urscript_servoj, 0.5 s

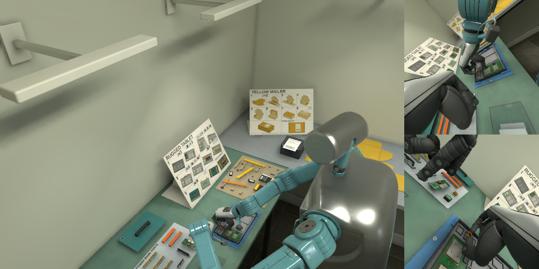R joints 53 -1 -75 91 3 -93 75, 472 79 15, 8 0 -100, 100 0 8, 5, tips 18 33 107, 18 59 108, 7 45 63. L joints 62 62 -65 110 87 -54 -25, 457 220 71, 0 0 -100, -43 90 0, 0, tips 21 -44 80, 18 -48 125, 6 -43 74. Torso joints 292. Base. Camera 14 922 1145, 46 -70 -55, -84 -54 -2
servoj([0.9293, -0.0220, -1.3111, 1.5822, 0.0601, -1.6202, 1.3082]) # right
rq_move(243) # right
set_thumb([0.018, 0.033, 0.107]) # right
set_index([0.018, 0.059, 0.108]) # right
set_middle([0.007, 0.045, 0.063]) # right
servoj([1.0772, 1.0880, -1.1368, 1.9192, 1.5224, -0.9395, -0.4439]) # left
rq_move(255) # left
set_thumb([0.021, -0.044, 0.080]) # left
set_index([0.018, -0.048, 0.125]) # left
set_middle([0.006, -0.043, 0.074]) # left
set_torso([0.292])
set_base([0.000, 0.000, 0.0000])

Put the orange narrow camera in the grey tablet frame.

servoj([0.9223, 0.0414, -1.3595, 1.6332, 0.0141, -1.5070, 1.2754]) # right
rq_move(253) # right
set_thumb([0.018, 0.034, 0.106]) # right
set_index([0.019, 0.057, 0.108]) # right
set_thumb([0.021, -0.044, 0.081]) # left
set_index([0.017, -0.048, 0.125]) # left
